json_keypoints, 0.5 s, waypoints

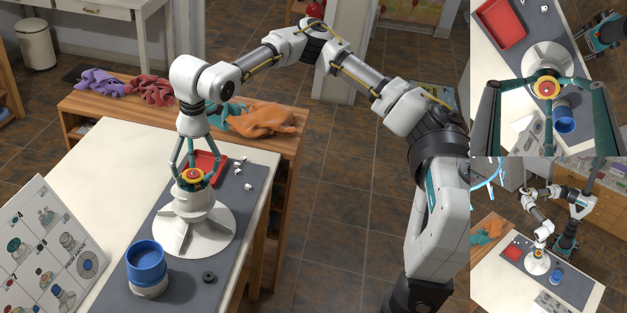R 594 -107 208, 0 0 -100, -44 90 0, 52, tips 0 -34 199, 25 14 199, -29 18 199. Base. Camera 322 717 979, 15 -76 -63, -97 -23 4
{"arm": {"points": [593.9, -106.8, 327.8, 609.5, -139.2, 207.8, 577.6, -74.7, 207.8], "thumb": [0.0, -34.2, 199.1], "index": [24.9, 14.4, 198.6], "middle": [-29.3, 17.6, 199.2]}, "base": [0.0, 0.0, 0.000]}

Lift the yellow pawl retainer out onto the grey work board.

{"arm": {"points": [585.8, -91.3, 365.1, 598.1, -117.0, 245.1, 572.8, -65.9, 245.1], "thumb": [0.0, -24.1, 197.1], "index": [16.4, 9.5, 196.2], "middle": [-16.3, 6.6, 196.2]}, "base": [0.0, 0.1, 0.000]}
